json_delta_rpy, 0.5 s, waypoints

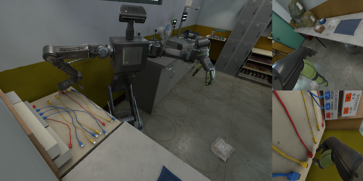R -125 -573 37, -56 -38 -73, 55 -83 1, 12, tips 15 28 124, 15 67 126, 6 43 74, -10 40 66, -21 39 60. L 498 313 391, 0 0 -100, -100 0 0, 96, tips 15 12 123, 21 -106 124, 4 -106 125, -13 -107 122, -28 -104 102. Base. Camera 948 -364 763, -72 36 -59, 39 92 9

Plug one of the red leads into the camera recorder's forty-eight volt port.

{"right": {"position": {"x": -3.0, "y": -0.9, "z": -27.3}, "thumb": {"thumb_x": -0.1, "thumb_y": 0.1, "thumb_z": 0.0}, "index": {"index_x": -0.2, "index_y": -0.4, "index_z": -0.1}, "middle": {"middle_x": -0.3, "middle_y": 0.1, "middle_z": -0.4}, "ring": {"ring_x": -0.1, "ring_y": 0.2, "ring_z": -0.2}, "little": {"little_x": 0.6, "little_y": 0.1, "little_z": -0.7}}, "left": {"position": {"x": 0.1, "y": 0.1, "z": -0.1}}, "base": {"forward": 0.1, "left": -0.4, "turn_left": 0.0}}
